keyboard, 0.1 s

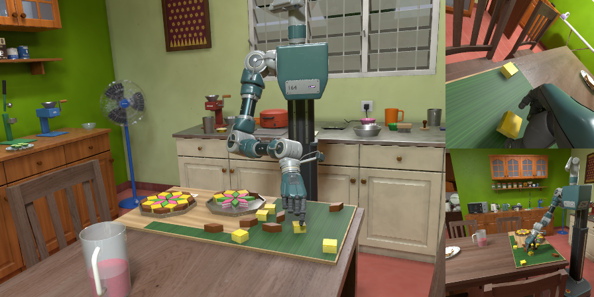R 212 494 1113, 0 100 0, -3 0 -100, 37, tips 15 11 125, 15 82 125, 6 43 74, -10 40 66, -22 39 60. Base. Camera 1302, -1 22 97, 100 6 0

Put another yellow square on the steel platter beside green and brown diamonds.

> f7 x4 thumb 0 2 1 index 0 -3 0
